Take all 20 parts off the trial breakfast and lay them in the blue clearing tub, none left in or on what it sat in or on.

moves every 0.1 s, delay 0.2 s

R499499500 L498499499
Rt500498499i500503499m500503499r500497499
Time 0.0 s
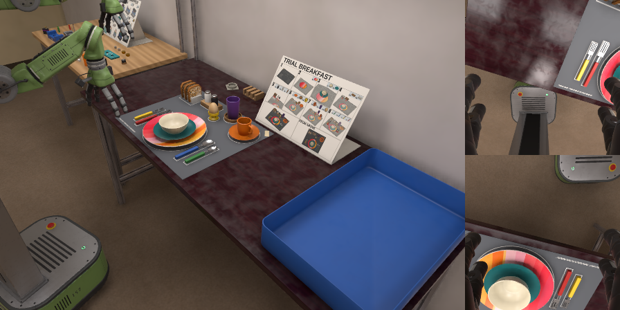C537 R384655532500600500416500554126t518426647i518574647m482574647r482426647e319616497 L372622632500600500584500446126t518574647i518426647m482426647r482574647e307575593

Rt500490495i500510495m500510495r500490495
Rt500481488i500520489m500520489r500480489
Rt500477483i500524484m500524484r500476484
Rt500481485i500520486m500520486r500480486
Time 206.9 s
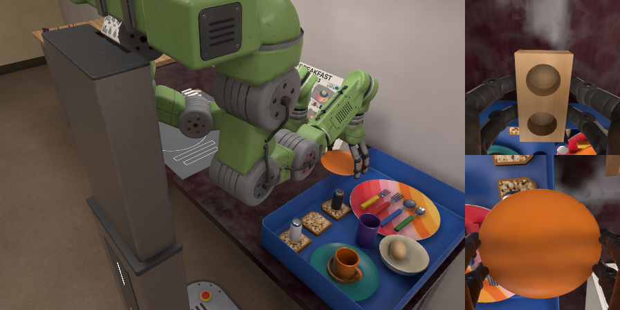C537 R585668465500600500440500580120t518429647i518565647m482563648r482431646e531620413 L547668471500600500576500565047t519532646i518469646m482469646r482532646e471627467

B489457486
B491462488
B492468489
B494475491
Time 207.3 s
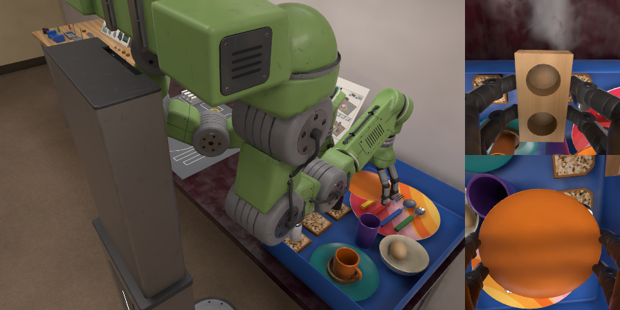C537 R596668439500600500444500583120t518429647i518565647m482563648r482431646e541620389 L558668448500600500579500561047t519532646i518469646m482469646r482532646e483627446

B496482494
B497490497
hold
hold
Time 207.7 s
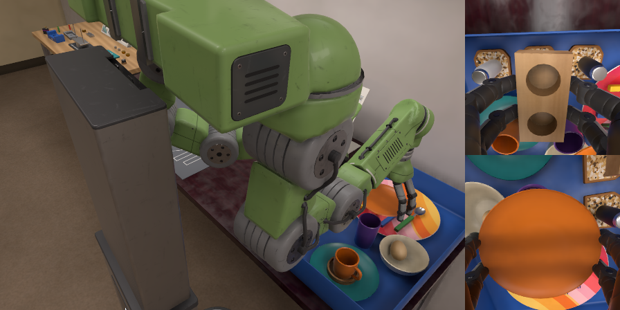C537 R601668427500600500446500584120t518429647i518565647m482563648r482431646e545620376 L564668436500600500580500560047t519532646i518469646m482469646r482532646e489627434

hold
hold
hold
R507499503 L498508497
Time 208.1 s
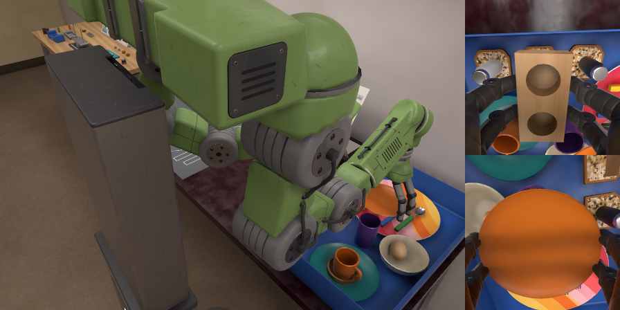C537 R601668427500600500446500584120t518429647i518565647m482563648r482431646e545620375 L563668437500600500580500560047t519532646i518469646m482469646r482532646e489627434

R516499510 L496520496
R526499519 L496533498
R533500525 L497542500
R536505527 L498545500500499500500t500489497m500515497
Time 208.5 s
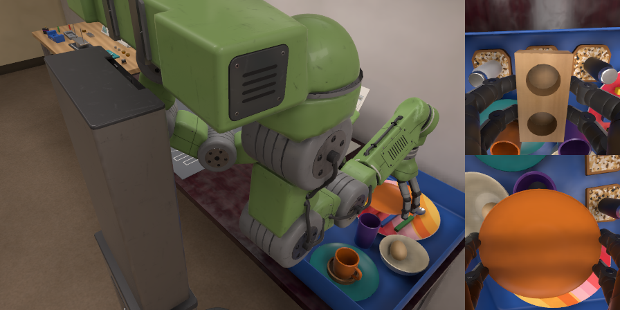C537 R606668430499600500446500584120t518429646i518565647m482563648r482431646e549619378 L563674435500600500580500560047t519532646i518469646m482469646r482532646e488630433

R534514525 L499543499
R521529515 L499532499
R508541505 L498520499
R500545500 L498509499
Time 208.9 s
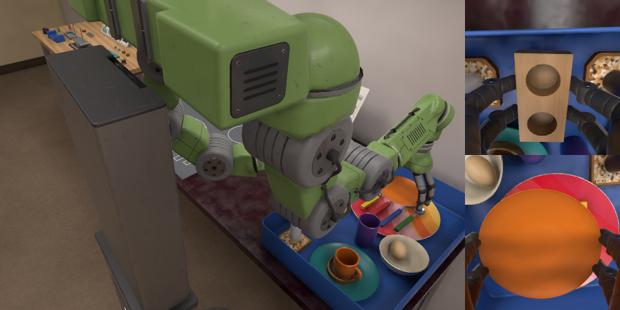C537 R621673441499600499446500584120t518429646i518565647m482563648r482431646e563613389 L562693436499600500580501560047t519531646i518469646m482469646r482532646e486637433

R498541499
R498532500
R499521500 L499500500
R499510500
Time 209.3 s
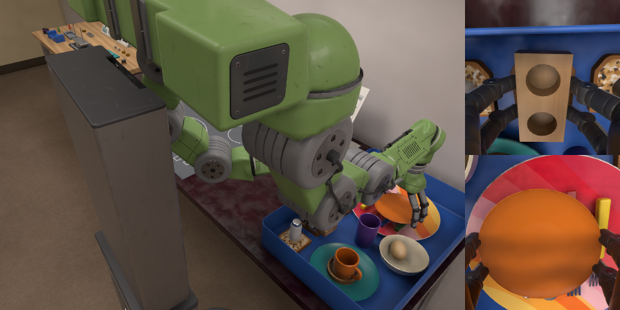C537 R622692441499600499446500584120t518429646i518565647m482563648r482431646e565617391 L562697435500600500580500560047t519531646i518469646m482469646r482532646e485639433

hold
hold
hold
Rt500506502m500487502r500524504
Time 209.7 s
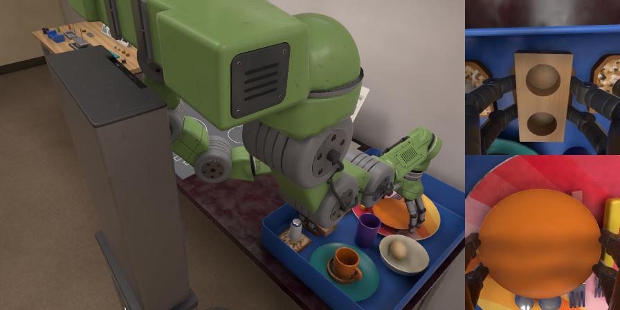C537 R622696442500600500446500584120t518429646i518565647m482563648r482431646e565619391 L562697435500600500580500560047t519531646i518469646m482469646r482532646e485639433

hold
L499500501
R498499500
R498499500 L498499500
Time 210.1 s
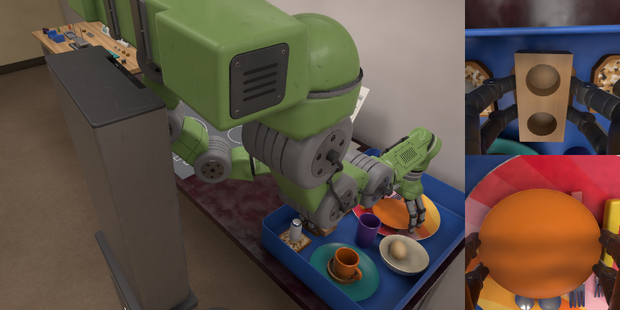C537 R622696442500600500446500584120t519429647i518565647m482563648r482431646e565619391 L562697435500600500580500560047t519531646i518469646m482469646r482532646e485639433

hold
hold
Rt500504502i500486503m500491502r500518504 Lt500492498i500511498m500511498r500488498
Rt500501501i500495502m500497501r500506502 Lt500497499i500504499m500504499r500496499
Rt500499500i500501500m500501500r500499500 Lt500501500i500499500m500499500r500501500
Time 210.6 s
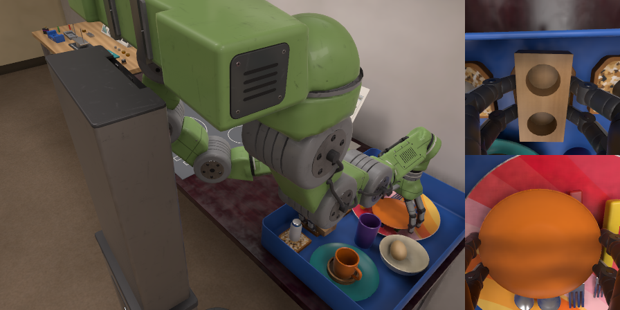C537 R622696442500600500446500584120t519429647i518565647m482563648r482431646e565619391 L562697436500600500580500560047t519531646i518469646m482469646r482532646e485639433

Ri500501500m500501500r500499500 Lt500501500i500499500m500499500r500501500
Rt500498499i500501500m500501500r500499500 Lt500502500i500498500m500498500r500502500
Rt500498499i500502500m500502500r500498500 Lt500502500i500498500m500498500r500502500
Rt500495499i500507500m500507500r500495500 Lt500506500i500494500m500494500r500506500
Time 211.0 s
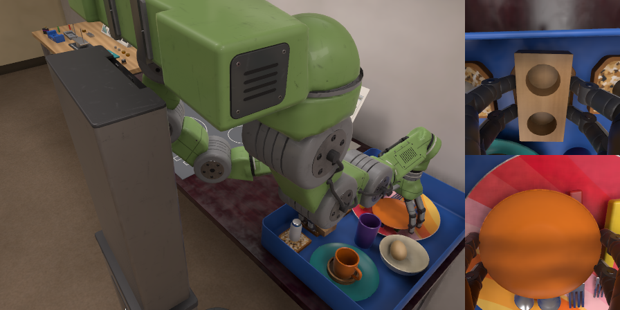C537 R622696442500600500446500584124t519427647i518567647m482565648r482429646e565619391 L562697436500600500580500560050t519533646i518467646m482467646r482533646e485639433

Rt500495499i500510498m500510498r500494499 Lm500494500
Rt500498499i500507498r500496499
Rm500505498r500499500
hold
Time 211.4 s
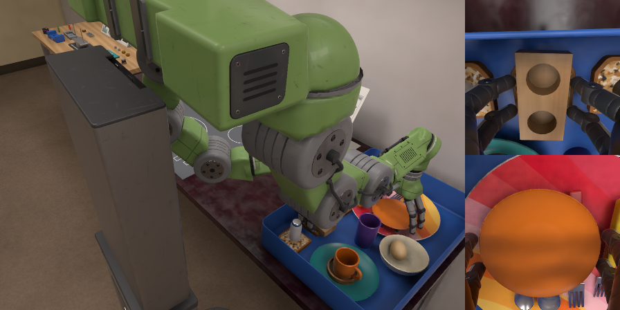C537 R622696442500600500446500584126t519423645i518574647m482572647r482424645e565619391 L562697436500600500580500560059t519538646i518462646m482462646r482538646e485639433

Li500499500r500501500
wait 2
R499498500 L499498500
R499490500 L499490500
R499479499 L499480500
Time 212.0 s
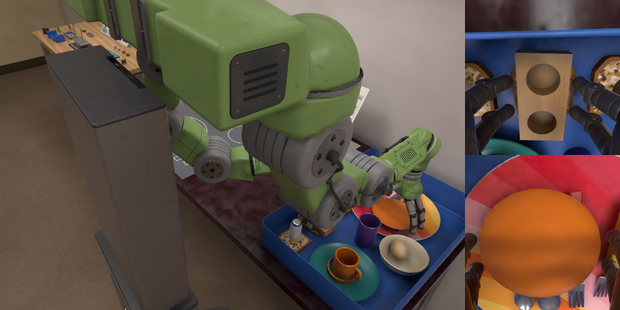C537 R622696442500600500446500584126t519423645i518576645m482576645r482423645e565619391 L562697436500600500580500560063t519539646i518460646m482460646r482540646e485639433

R499467499 L500467499
R498459499 L500456499
R499455500 L499453499
R499457500 L499456500
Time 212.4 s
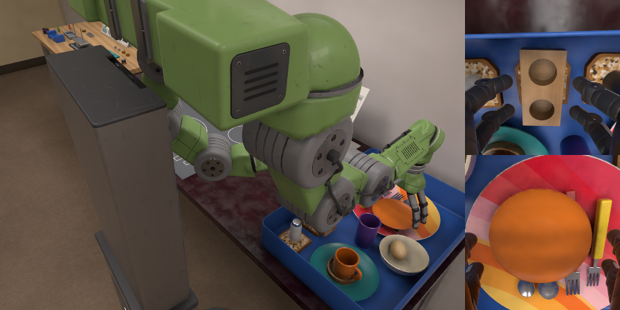C537 R622688442500600500446500584126t519423645i518576645m482576645r482423645e564618390 L562689436500600500580500560063t519539646i518460646m482460646r482540646e485637433

R499467500 L499466500
R499479500 L499478500
R499489500 L500489500
hold
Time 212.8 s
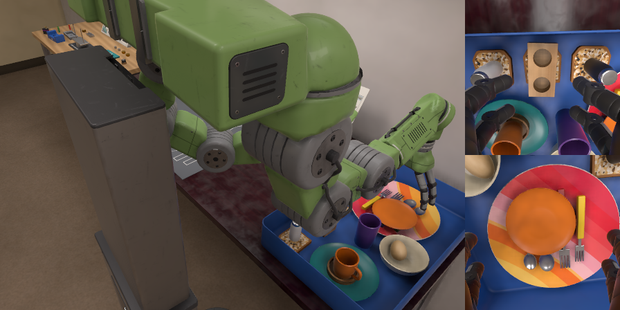C537 R622670442500600500446500584126t519423645i518577645m482576645r482423645e564612390 L562671436500600500580500560063t519539646i518460646m482460646r482540646e487630433

hold
R499499499
R497499499t500507501i500497501m500497501r500505501 L499499501t500503500i500497500m500497500r500503500
R489499497t500512502i500491501m500491501r500511501e494507497 L500499509500502500500t500505500i500496500m500496500r500504500
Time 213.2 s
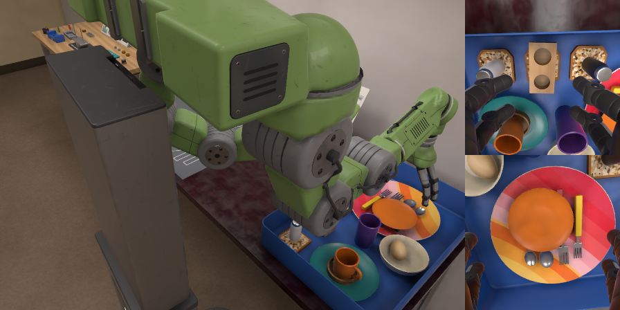C537 R622668442500600500446500584126t519423645i518577645m482576645r482423645e564610391 L562668436500600500580500560063t519539646i518460646m482460646r482540646e488628433

R479499495t500515501i500488501m500488501r500513501e486513493 L502499519500504500500
R467500493t500511500i500489500m500488500r500511500e477513488 L504499532500505499500e504499504
R457500491t500508500i500488500m500488500r500512500 L506499542500507499500
R450500489t500505500i500488500m500488500r500512500 L506500548500508500500
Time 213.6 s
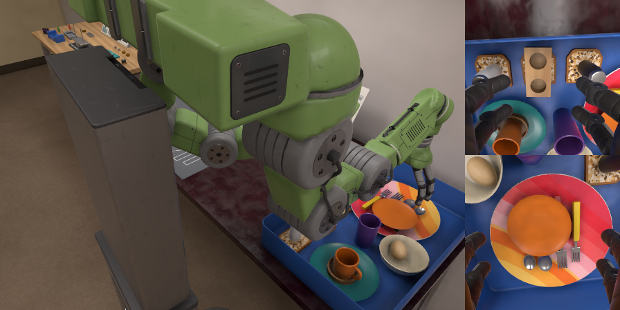C537 R617668441500600500446500584118t519434647i518568647m482568647r482433647e560614389 L563668440499600500582500558070t519543646i518457646m482457646r482543646e489627434

R448500489t500504500i500488500m500488500r500512500 L506499550501508500500
R451500489t500504500i500488500m500488500r500512500 L507499552501509499500
R456500490t500505500i500488500m500488500r500512500 L508499551501509499500
R466500492t500507500i500488500m500488500r500512500 L507499548501508500500
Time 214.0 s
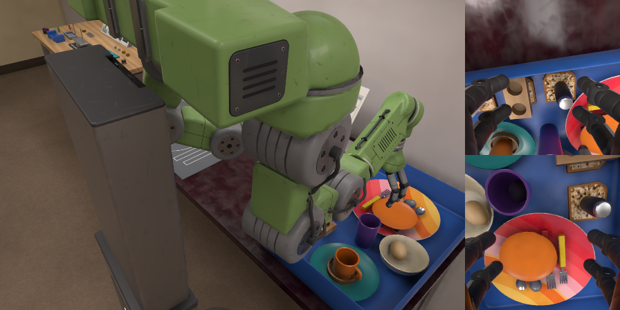C537 R597668436501600501446500584095t519443646i518554647m482554647r482447646e545619380 L566668460500600500588501548071t519544646i518457646m482457646r482543646e494625441

R477500495t500509500i500489500m500489500r500510500 L506499543501507500500
R489500498t500510500i500495500m500495500r500505500 L505499533501505499500
R496500499t500510500i500496500m500496500r500504500 L503499521501504499500
Rt500509500 L501499509
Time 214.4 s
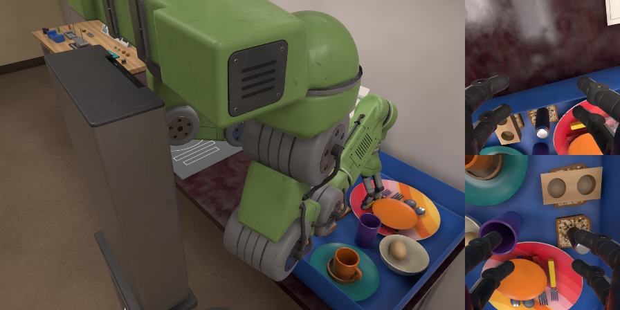C537 R582668433501600500446500584073t519451646i518540646m482540647r482460646e536620373 L569668481499600499593501537071t519544646i518457646m482457646r482543646e501621450

Rt500501500i500495500m500495500r500505500 L499499502
Rt500503500i500489499m500490499r500510499
Rt500501500i500499500m500499500r500501500 L499499499
Rt500507499i500495499m500495499r500504499
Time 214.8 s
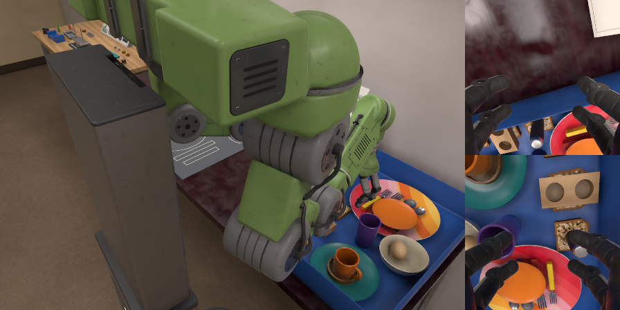C537 R582668433500600500446500584059t519461646i518537647m482536647r482464647e536620372 L570668488500600500594500533071t519544646i518457646m482457646r482543646e503620453

Rt500502500i500505500m500505500r500495500
R500500500
hold
hold
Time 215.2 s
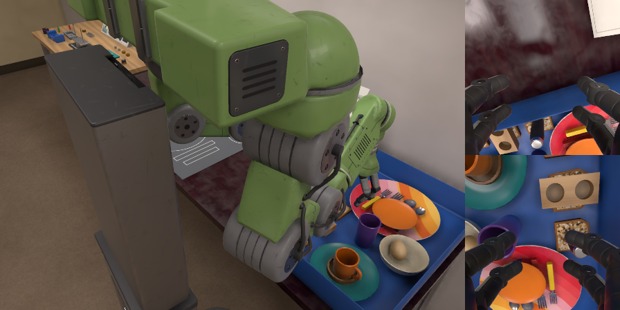C537 R582668433500600500446500584050t519465646i518531646m482531646r482469646e536620373 L570668487500600500594500533071t519544646i518457646m482457646r482543646e503620453

hold
hold
B501503501
B502509503
B503516506
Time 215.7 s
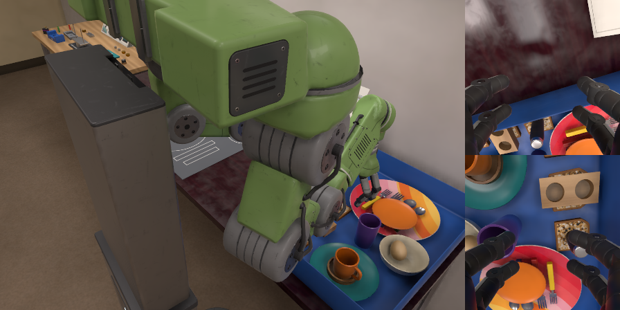C537 R582668433500600500446500584055t519464646i518535646m482536646r482465646e536620373 L570668487500600500594500533071t519544646i518457646m482457646r482543646e503620453

B505522508
B507528510
B508534512
B508540514
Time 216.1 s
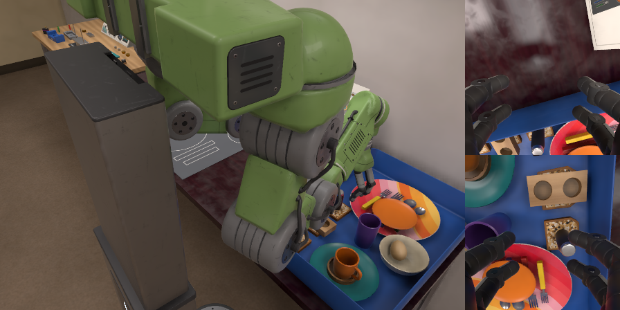C537 R579668440500600500445500583055t519464646i518535646m482536646r482465646e534620380 L566668494500600500594500535071t519544646i518457646m482457646r482543646e499620459

B509544515
B510548517
B511553519
B512557520
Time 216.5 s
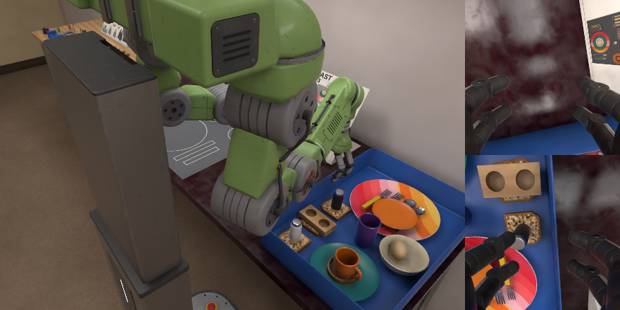C537 R569668461500600500441500581055t519464646i518535646m482536646r482465646e527620398 L554668514500600500592500539071t519544646i518457646m482457646r482543646e489620476

B513560521
B513562522
B513564523
B514565523
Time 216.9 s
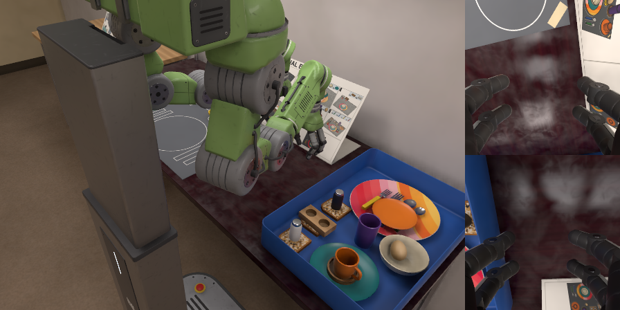C537 R554668490500600500437500577055t519464646i518535646m482536646r482465646e515620424 L536668542500600500590500544071t519544646i518457646m482457646r482543646e473620500

B514566523
B514565523
B513565523
B513563522
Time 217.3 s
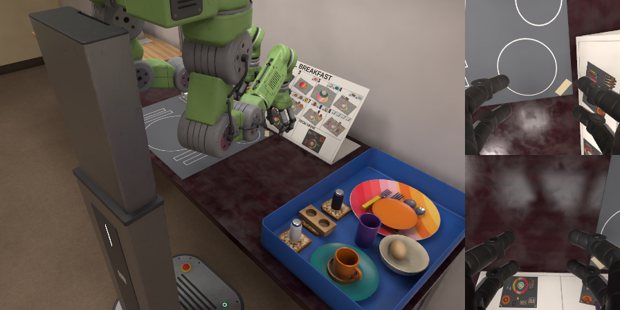C537 R534668522500600500431500573055t519464646i518536646m482536646r482465646e500620454 L512668573500600500586500551071t519544646i518457646m482457646r482543646e452620526

B513561521
B512558521
B511556520
B511552518
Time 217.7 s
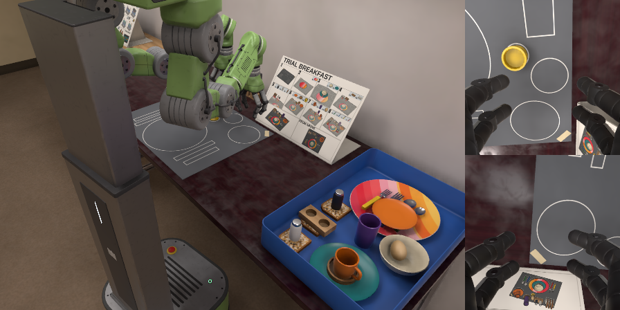C537 R512668552500600500426500568055t519464646i518536646m482536646r482465646e483620482 L487668602500600500583500556071t519544646i518457646m482457646r482543646e431620550

B511547516
B509542515
B508538514
B507532511
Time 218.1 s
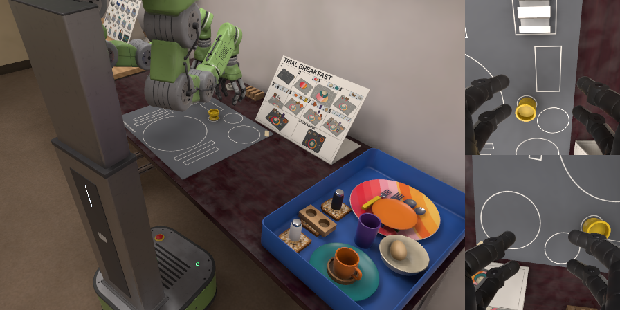C537 R493668576500600500423500564055t519464646i518536646m482536646r482465646e468620504 L465668624500600500579500561071t519544646i518457646m482457646r482543646e412620569

B506525509
B504520507
B503514505
B502507502
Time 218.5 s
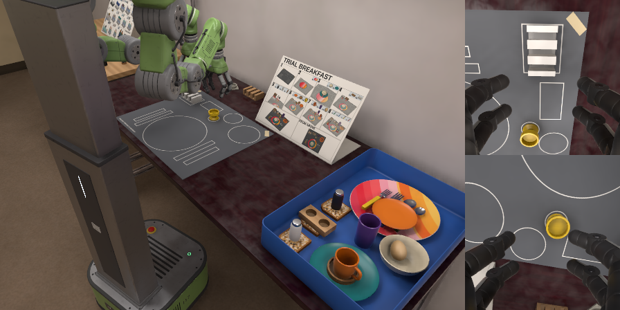C537 R480668590500600500421500561055t519464646i518536646m482536646r482465646e458620517 L450668637500600500577500564071t519544646i518457646m482457646r482543646e399620581

hold
hold
hold
hold
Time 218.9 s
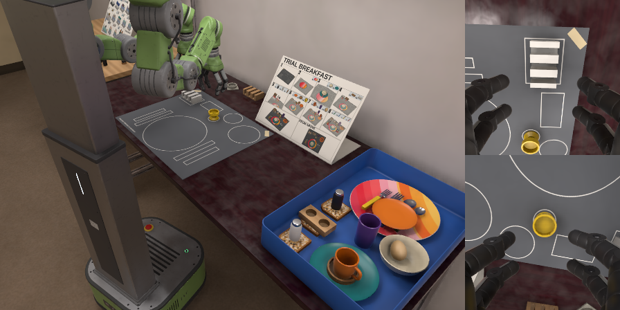C537 R476668593500600500420500560055t519464646i518536646m482536646r482465646e455620520 L446668640500600500576500565071t519544646i518457646m482457646r482543646e396620584

hold
hold
R498509502 L498507502
R497520504 L498515503
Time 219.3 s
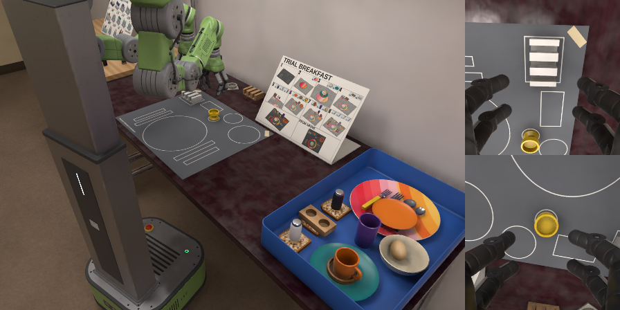C537 R477668593500600500420500560055t519464646i518536646m482536646r482465646e455620520 L447668640500600500576500564071t519544646i518457646m482457646r482543646e396620584

R497533504 L498525503
R498543503 L498534503
R499545501 L498541501
R499542499 L499542500
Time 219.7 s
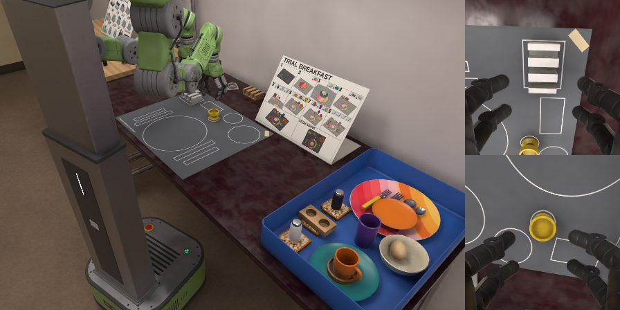C537 R476677595500600499420500560055t519464646i518536646m482536646r482465646e455624521 L446675641500600500576500564071t519544646i518457646m482457646r482543646e396623584

R499531498 L500537499
R500520499 L499532498
R500510499 L499523498
L500515498
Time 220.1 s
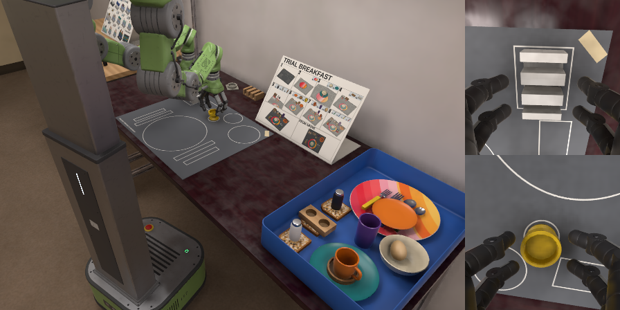C537 R476694595500600499420500560056t519464646i518536646m482536646r482465646e455630521 L446692642499600499576501565072t519544646i518457646m482457646r482543646e395629584

L500507499
hold
hold
hold
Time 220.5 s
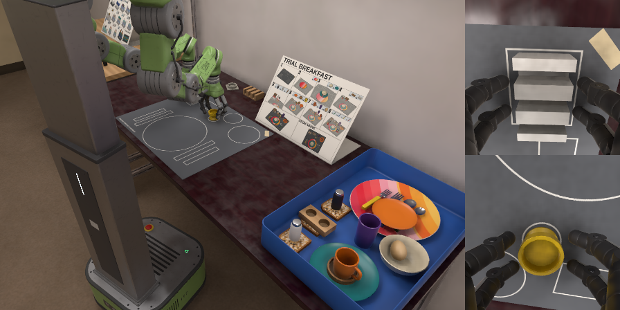C537 R476697595500600500420500560056t519464646i518536646m482536646r482465646e455631521 L446700642500600500576500564072t519544646i518457646m482457646r482543646e395631584

hold
hold
L500499499
hold
L500499499
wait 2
Rt500505500i500495500m500495500r500505500 Lt500494500i500506500m500506500r500494500
Rt500511500i500489500m500489500r500511500 Lt500488500i500511500m500511500r500489500
Rt500512500i500489500m500489500r500511500 Lt500488500i500512500m500512500r500488500
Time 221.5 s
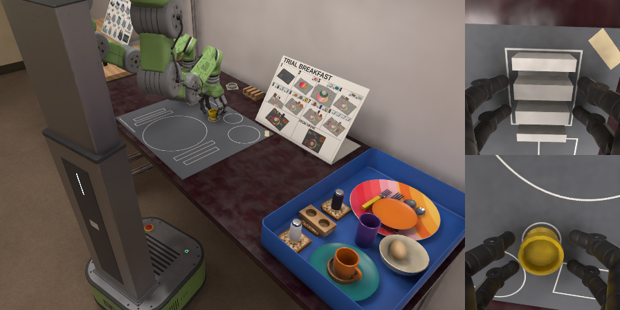C537 R476697595500600500420500560055t519464646i518536646m482536646r482465646e455631521 L446700642500600500576500564071t519544646i518457646m482457646r482543646e395631584

Rt500512500i500489500m500489500r500511500 Lt500499500i500502500m500502500r500498500
Rt500502500i500497500m500497500r500502500 Lt500497499i500506499m500506499r500494499
Rt500505498i500493498m500493498r500507498 Lt500492499i500512498m500512498r500488498
Rt500508497i500487496m500488496r500512496 Lt500488498i500517497m500517497r500483497
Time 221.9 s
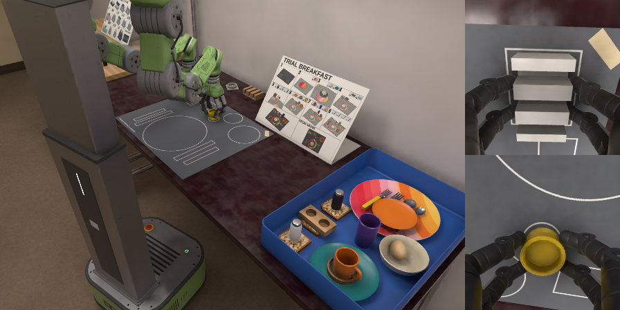C537 R476697595500600500420500560033t519476647i518525646m482525646r482476646e455631521 L446700642500600500576500564055t519536646i518465646m482465647r482535646e395631584

Rt500510497i500486496m500487496r500513496
R499494499t500507498i500490498m500490498r500509498 L500494499
R499486499m500491498 L500485499
R500474499 L500473499
R500462499i500491497 L499461499
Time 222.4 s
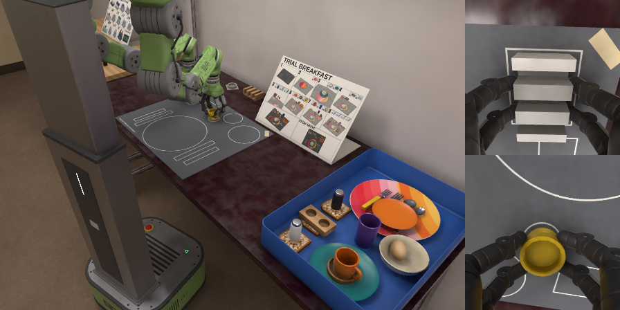C537 R476696595500600500420500560030t519477646i518523646m482523646r482477646e455630521 L446699642500600500576500564051t519534646i518467646m482467646r482534646e395631584

R501455499 L499453498
R504452499t499508497i500488496m500488496r500512496 L500450498
R515458499t499509497i500486496m500487496r500513496 L504454490499499500500
R531470501t500510497m500486496r500514496 L509464475499497500500
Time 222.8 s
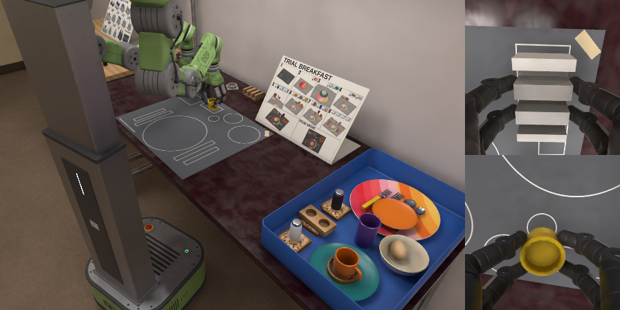C537 R476681595500600501420500560031t519477646i518523646m482523646r482477646e455625521 L446684641500600501576499564051t519534646i518467646m482467646r482534646e395627583

R543483501t500508498i500488497m500489497r500511497 L514477463500496501500
R549493500t500506499i500491498m500491498r500508498 L517489455499495501500
R548498499t499506498i500490497m500490497r500509497 L518497452499494501500
R545499500t499508497i500488496m500489496r500511496 L518500451499494501500
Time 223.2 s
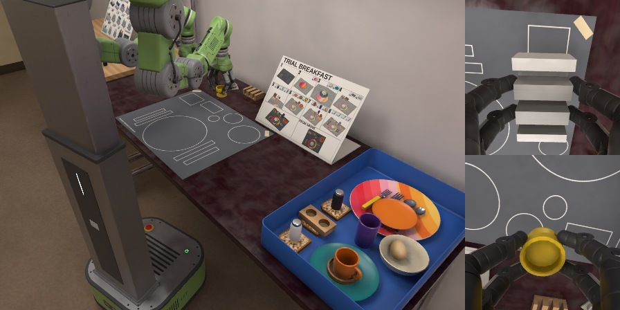C537 R488668596500600500420500560030t519477646i518523646m482523646r482477646e460619525 L449668632501600501574499567051t519534646i518467646m482467646r482534646e395623579

R537499500t500509497i500486496m500487496r500513496 L517500450499494500500
R525499499t500510497m500486496r500514496 L517499451499494500500
R513499499i500486496 L516499453499494500500
Rt500508498i500489497m500489497r500511497 L515499456500494500500
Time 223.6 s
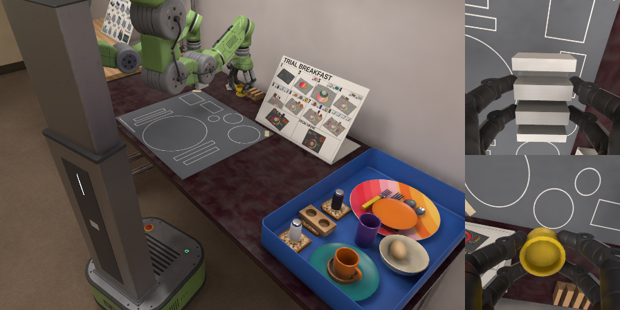C537 R508668596499600500420499560030t518477646i518523646m482523646r482477645e469617531 L458668611500600501567500574051t519534646i518467646m482467646r482534646e395625570

R500499500t500506498i500491497m500492498r500508498 L512500464499496500500
L508500474499497500500
R499499500t499506498 L505499485
R499499500500500499500
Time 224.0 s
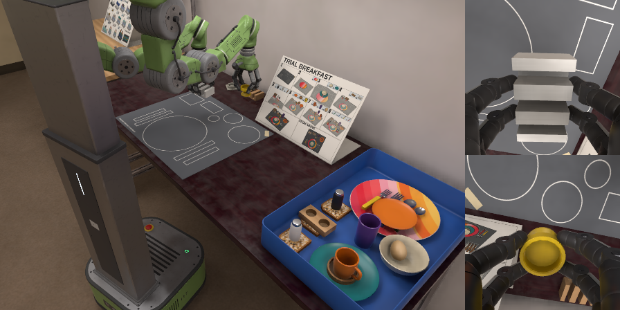C537 R512668596500600500420500560030t519477646i518523646m482523646r482477646e471617531 L465668593500600501561500579051t519534646i518467646m482467646r482534646e396627563

Re500503501 L499499499
hold
hold
B500499500
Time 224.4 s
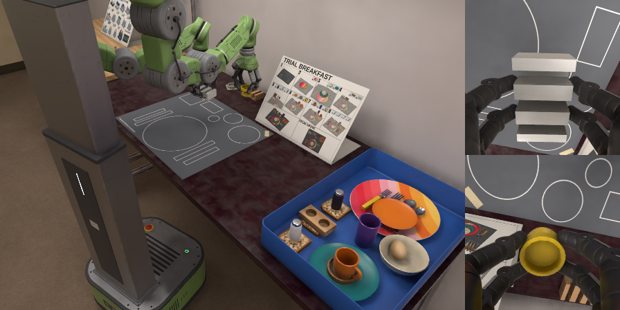C537 R512668596500600500420500560030t519477646i518523646m482523646r482477646e471617531 L466668589500600500560500580051t519534646i518467646m482467646r482534646e397627562

B498494498
B496488497
B494482495
B493476494
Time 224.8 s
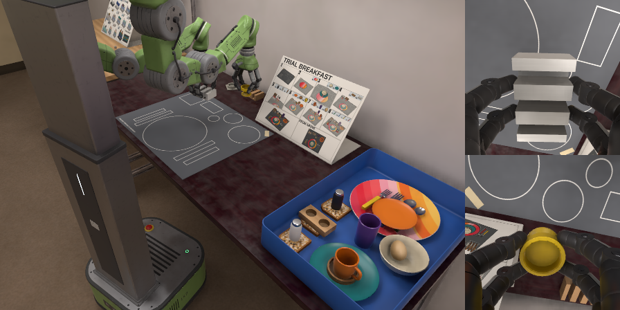C537 R512668595501600500420501560031t518477646i518523646m482523646r482477646e471618530 L466668588500600500560500580051t519534646i518467646m482467646r482534646e398627562

B491470492
B489465491
B487460489
B485456488
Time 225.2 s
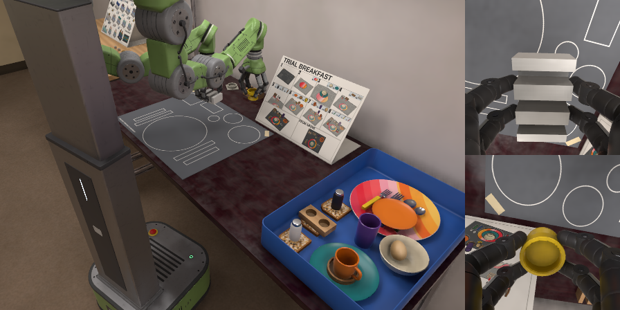C537 R520668585501600500421501562031t518477646i518523646m482523646r482477646e478618521 L474668578500600500562500579051t519534646i518467646m482467646r482534646e405627553

B484452487
B483448486
B482445485
B481442485
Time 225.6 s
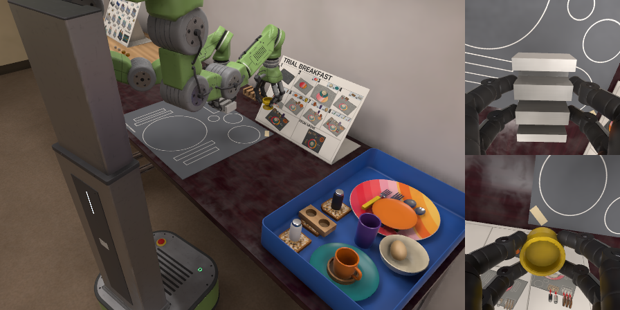C537 R535668564501600500424501564031t518477646i518523646m482523646r482477646e491618501 L489668559500600500565500576051t519534646i518467646m482467646r482534646e419627537

B480440484
B480438483
B479437483
B479437483
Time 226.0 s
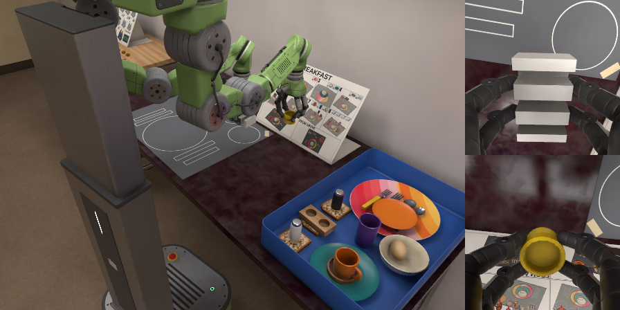C537 R554668536500600500427500568031t518477646i518523646m482523646r482477646e507618475 L508668533500600500568500573051t519534646i518467646m482467646r482534646e436627514

B479438483
B480438483
B480440484
B481442485
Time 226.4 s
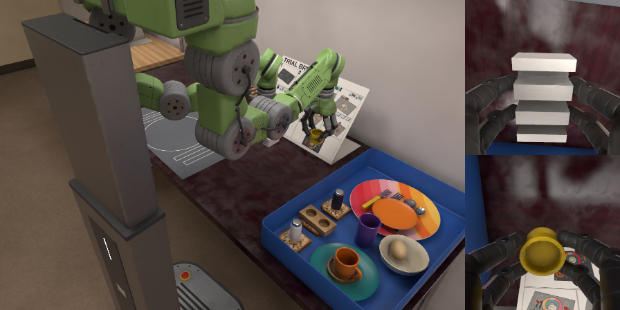C537 R573668503500600500430500572031t518477646i518523646m482523646r482477646e522618446 L527668503500600500572500570051t519534646i518467646m482467646r482534646e454627488

R498499500 B482444485
B483447486
B484451487
B485455488
